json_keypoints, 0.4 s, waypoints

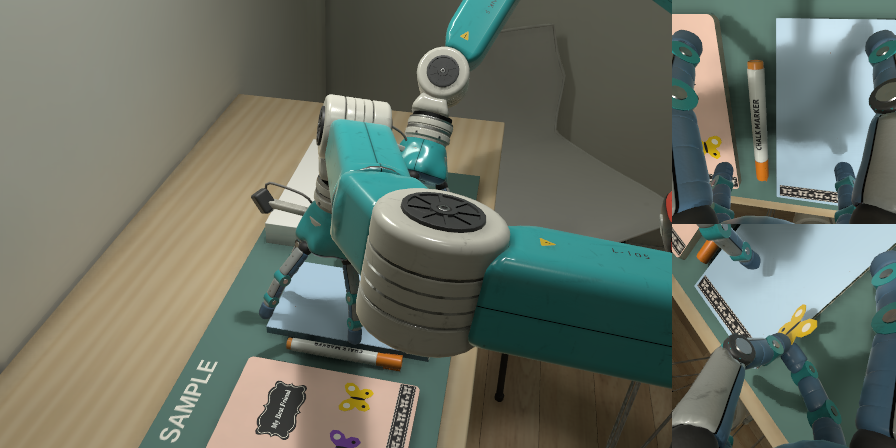R 463 -31 76, 7 62 -78, 6 -78 -62, 0, tips 0 -3 122, 75 0 122, 0 5 122, -75 0 122. L 521 111 67, 12 16 -98, 76 -65 -1, 126, tips 0 73 123, 73 0 123, 0 -73 123, -72 0 123. Camera 297 727 625, 26 -78 -57, -95 -32 0
{"right": {"points": [454.3, -105.1, 169.7, 462.1, -22.7, 82.3, 463.3, -38.4, 69.9], "thumb": [0.0, -3.0, 121.9], "index": [75.3, 0.0, 122.1], "middle": [0.0, 5.3, 121.8], "ring": [-75.3, 0.0, 122.1]}, "left": {"points": [506.8, 92.5, 184.5, 576.8, 64.0, 66.1, 465.5, 158.7, 67.6], "thumb": [0.0, 72.7, 123.1], "index": [72.8, 0.0, 123.1], "middle": [0.0, -72.6, 123.2], "ring": [-72.2, 0.0, 123.1]}}

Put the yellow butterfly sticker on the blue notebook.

{"right": {"points": [440.9, -68.8, 155.2, 449.3, 13.5, 67.7, 450.5, -2.3, 55.3], "thumb": [0.0, 10.5, 112.5], "index": [75.2, 0.0, 122.2], "middle": [0.0, -13.5, 108.9], "ring": [-75.2, 0.0, 122.2]}, "left": {"points": [506.0, 93.0, 184.5, 576.7, 64.2, 66.5, 465.4, 158.9, 67.3], "middle": [0.0, -72.7, 123.2], "ring": [-72.4, 0.0, 123.0]}}
